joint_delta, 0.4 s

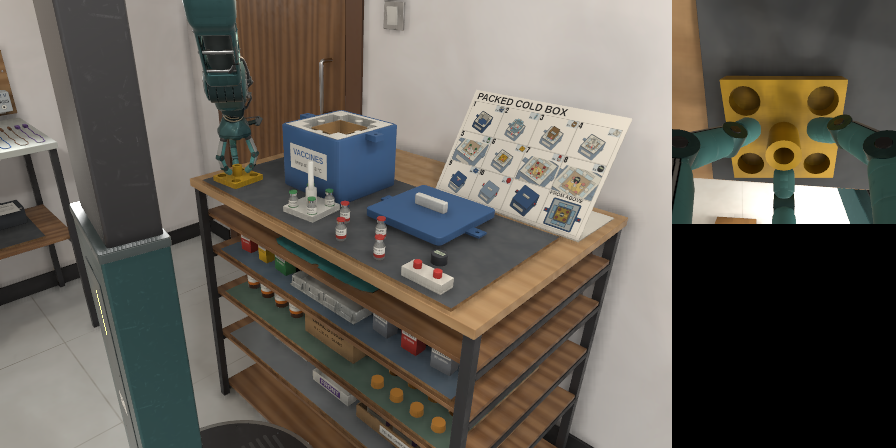R joints -63 36 44 10 -41 164, 317 499 910, 0 0 -100, -27 -96 0, 43, tips 0 -30 152, 26 15 152, -26 15 153. Torso joints 839. Base. Camera -265 -881 1438, 50 75 -44, 83 -56 0

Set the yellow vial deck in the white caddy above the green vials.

R500500497500503500497t500502500i498499500m503498500 B500500500
